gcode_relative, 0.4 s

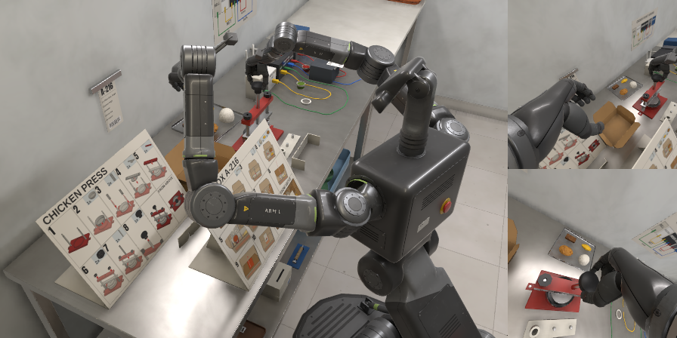R 658 -44 252, -1 1 -100, 99 13 -1, 28, tips 15 14 125, 14 69 125, 6 45 63, -10 43 56, -22 42 51. L 482 306 442, 16 -37 -91, -99 0 -17, 50, tips 15 -14 124, 21 -79 126, 4 -79 125, -12 -80 122, -28 -81 109. Base. Camera -385 873 1031, 58 -50 -64, -66 -75 0

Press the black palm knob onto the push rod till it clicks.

T1 G91 G1 X-0.2 Y0.0 Z-9.0 A0.3 B0.4 C0.0 S12.6
T2 G91 G1 X0.0 Y0.0 Z0.0 A0.0 B0.0 C0.0 S50.3
